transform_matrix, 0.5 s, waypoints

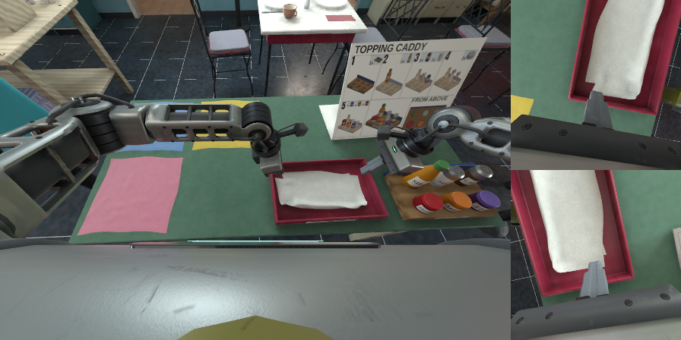R 347 -337 73, -2 29 -96, 100 4 0, 0. L 347 -70 80, 1 -33 -94, -100 -4 1, 0. Base. Head 0 62. Camera 104 0 530, 47 0 -88, 0 -100 0
right matrix: -0.034 0.999 -0.015 0.347 0.957 0.037 0.287 -0.337 0.287 -0.005 -0.958 0.073; gripper: 0.000
left matrix: 0.041 -0.999 0.008 0.347 -0.944 -0.041 -0.327 -0.070 0.327 0.006 -0.945 0.080; gripper: 0.000
base: 0.000 0.000 0.000
head: 0.000 1.081

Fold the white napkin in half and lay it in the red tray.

right matrix: -0.035 0.999 -0.014 0.355 0.952 0.038 0.302 -0.336 0.303 -0.003 -0.953 0.025
left matrix: 0.040 -0.999 0.009 0.348 -0.934 -0.041 -0.355 -0.082 0.355 0.006 -0.935 0.022
